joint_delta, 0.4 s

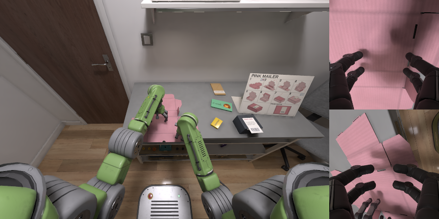R joints -18 -38 72 82 30 -116 -104, 471 -114 48, 38 -5 -93, -86 37 -37, 33, tips 18 -25 131, 18 24 131, -18 24 131, -18 -25 131. L joints -17 12 78 5 39 -116 -33, 567 46 41, 0 0 -100, -2 100 0, 85, tips 18 50 147, 18 -51 146, -18 -51 146, -18 51 146. Torso joints 650. Base. Head 0 50. Camera 110 0 693, 64 0 -77, 0 -100 0

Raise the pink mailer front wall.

R407391407663390641313501t500500501i500500500m500500500r500500500 L500501498500500501499499t500500500i500500500m500500500r500500500 B500500500
